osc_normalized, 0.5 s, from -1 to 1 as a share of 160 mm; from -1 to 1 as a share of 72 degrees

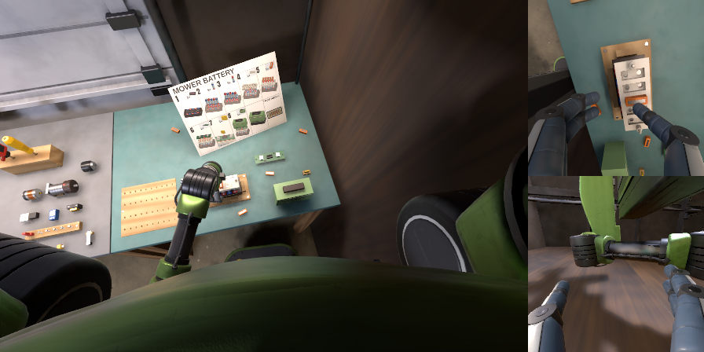R -1 -227 1275, -13 -2 99, -99 3 -13, 126, tips 0 -75 146, 12 74 147, -12 74 147. L 375 122 987, -2 0 -100, 99 -16 -2, 45, tips 0 32 145, 12 -30 147, -12 -30 146. Base. Head -7 68. Camera 85 -7 1794, 37 -4 -93, -12 -99 0

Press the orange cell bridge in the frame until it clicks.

[0.000, 0.000, 0.000, 0.000, 0.000, 0.000, -1.00, 0.000, 0.000, 0.000, 0.000, 0.000, 0.000, 0.000, 0.000, 0.000, -0.003, 0.000, -0.097, 0.000, 0.000, 0.000, 0.28, 0.000, 0.000, 0.000, 0.000, 0.000, 0.000, 0.000, 0.000, 0.000, 0.000, 0.000, 0.000, 0.000, 0.000]
